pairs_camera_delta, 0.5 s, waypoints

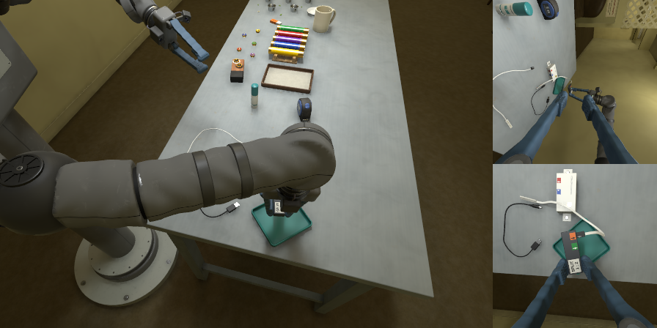R 77 103 598, -3 46 89, 100 6 0, 24. L -123 -278 701, 72 69 -9, 22 -35 -91, 30. Camera 648, -1 -59 -81

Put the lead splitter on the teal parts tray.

R: position x=+7 y=+26 z=+24 rotation rx=-2.4 ry=+3.6 rz=+3.3 grip=-24 | L: position x=+0 y=+0 z=+0 rotation rx=+0.0 ry=+0.0 rz=+0.0
